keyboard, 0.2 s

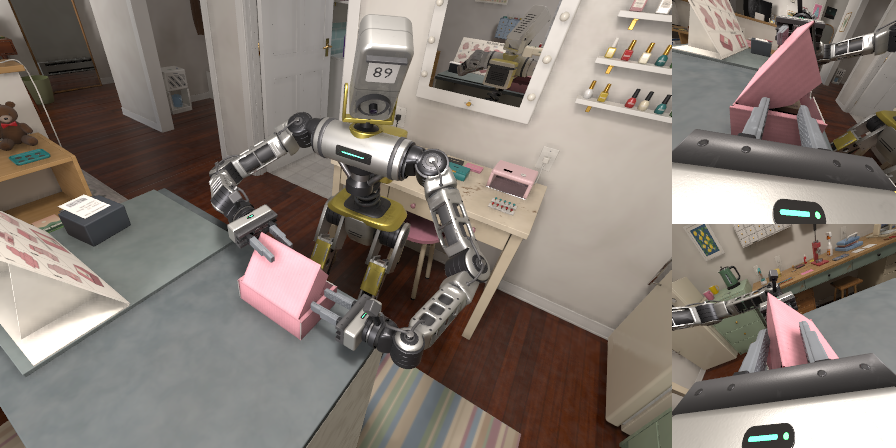R -93 519 581, 72 18 -67, -69 10 -72, 42. L 14 593 502, -81 7 58, 58 1 82, 40. Base. Camera 670, 4 60 80, 100 -7 0

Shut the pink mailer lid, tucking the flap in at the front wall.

R> d10 f16 w13 k10 j7 x1
